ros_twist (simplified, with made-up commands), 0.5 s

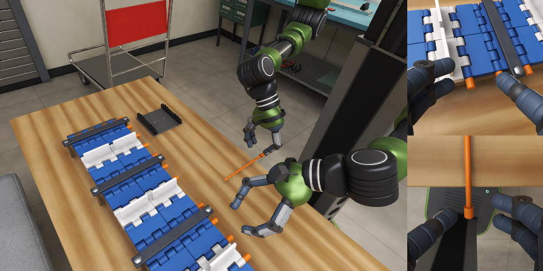R 334 2 49, 0 0 -100, 36 -93 0, 34, tips 0 -27 145, 12 25 147, -12 25 147. L 534 220 126, 77 -3 -64, -4 -100 0, 40, tips 0 29 146, 12 -28 146, -12 -28 147. Base. Camera 742 414 581, -34 -65 -68, -91 40 7

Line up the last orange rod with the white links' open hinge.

right_twist: {linear: {x: -0.013, y: -0.002, z: -0.001}, angular: {x: 0.00, y: -0.01, z: 0.01}}
right_gripper: {position: 0.034}
right_thumb: {thumb_x: 0.000, thumb_y: 0.000, thumb_z: 0.000}
right_index: {index_x: 0.000, index_y: 0.000, index_z: 0.000}
right_middle: {middle_x: 0.000, middle_y: 0.000, middle_z: 0.000}
left_twist: {linear: {x: 0.001, y: 0.000, z: 0.000}, angular: {x: 0.00, y: 0.00, z: 0.00}}
left_gripper: {position: 0.040}
left_thumb: {thumb_x: 0.000, thumb_y: 0.000, thumb_z: 0.000}
left_index: {index_x: 0.000, index_y: 0.000, index_z: 0.000}
left_middle: {middle_x: 0.000, middle_y: 0.000, middle_z: 0.000}
cmd_vel: {linear: {x: 0.000, y: 0.000}, angular: {z: 0.000}}
